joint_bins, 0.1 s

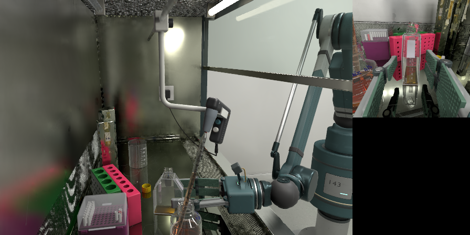R joints 9 49 150 -85 50 -93, 1002 -391 55, 51 -86 -7, -86 -51 0, 72. Torso joints 13. Camera 1542 -10 458, -79 -57 -23, -59 81 -1

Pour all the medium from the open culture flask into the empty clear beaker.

128 128 128 128 128 128 52 128
